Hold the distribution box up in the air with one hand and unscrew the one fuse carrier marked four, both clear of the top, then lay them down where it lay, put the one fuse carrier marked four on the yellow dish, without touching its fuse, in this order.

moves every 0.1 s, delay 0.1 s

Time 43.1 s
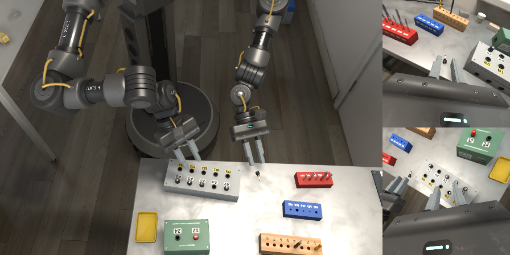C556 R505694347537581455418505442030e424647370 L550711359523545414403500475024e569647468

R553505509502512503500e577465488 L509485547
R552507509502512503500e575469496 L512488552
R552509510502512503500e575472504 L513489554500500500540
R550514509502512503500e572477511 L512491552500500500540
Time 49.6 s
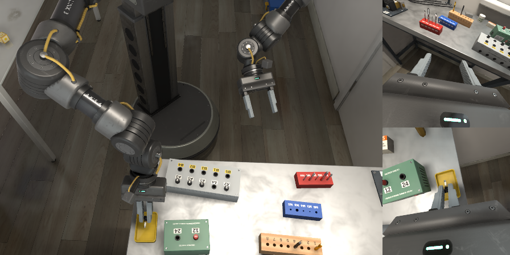C556 R466711312497587450400499506010e419619365 L557702395522545414403500475070e596635483

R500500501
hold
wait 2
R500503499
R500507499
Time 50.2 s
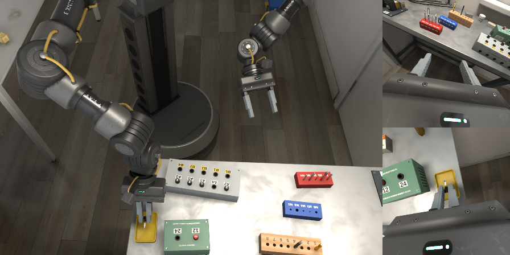C556 R466711312497587450400500506010e419620365 L557702395522545414403500475070e596635483

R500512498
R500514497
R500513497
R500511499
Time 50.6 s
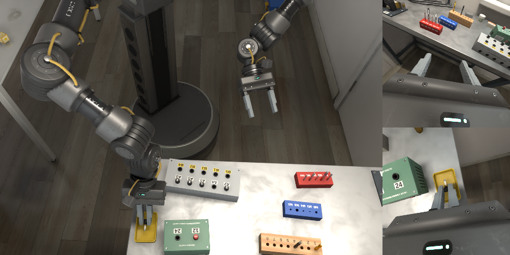C556 R466716311497587450400500506010e420622365 L557702395522545414403500475070e596635483

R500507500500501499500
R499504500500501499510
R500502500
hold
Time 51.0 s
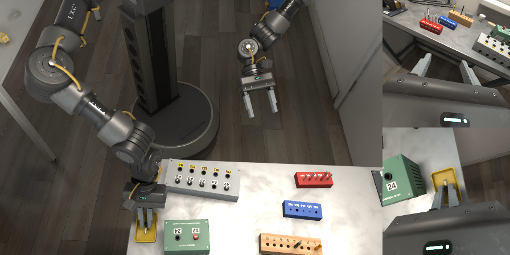C556 R466719310497587450400500506016e420624365 L557702395522545414403500475070e596635483

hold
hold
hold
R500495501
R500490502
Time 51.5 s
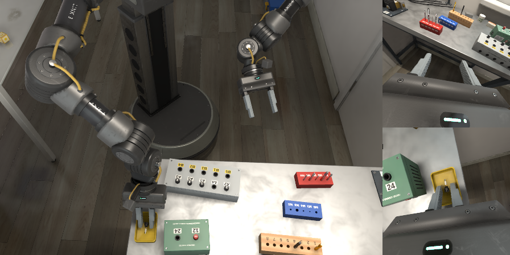C556 R466719310497587450400500506020e420624365 L557702395522545414403500475070e596635483

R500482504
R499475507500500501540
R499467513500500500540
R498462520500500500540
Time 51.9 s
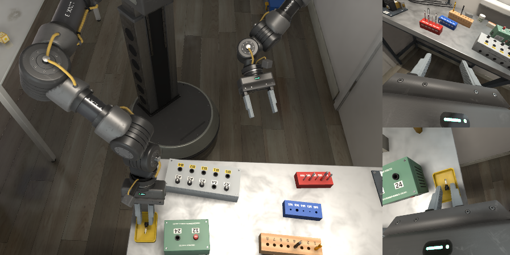C556 R466711312497587450400500506023e417619365 L557702395522545414403500475070e596635483

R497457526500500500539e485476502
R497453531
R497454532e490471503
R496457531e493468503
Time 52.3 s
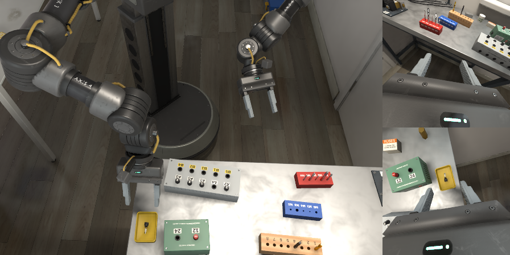C556 R465695323498586450400501506069e411610366 L557702395522545414403500475070e596635483

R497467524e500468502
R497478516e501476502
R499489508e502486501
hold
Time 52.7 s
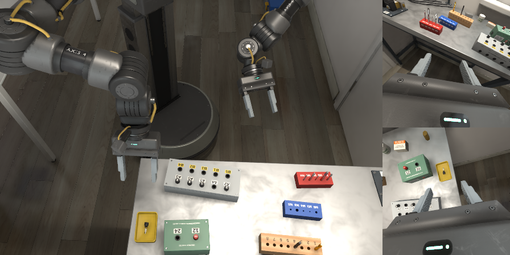C556 R464683331498586450400501506069e410600367 L557702396522545414403500475070e596635483

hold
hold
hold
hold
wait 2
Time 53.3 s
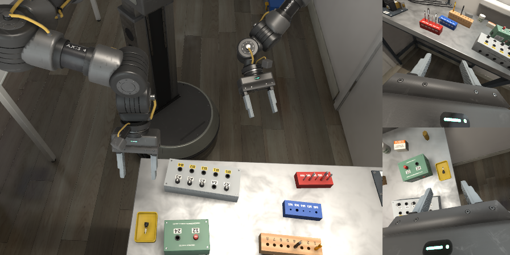C556 R464683331497587450400500506069e410600367 L557702395522545414403500475070e596635483

hold
R501500501
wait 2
R500500500
hold
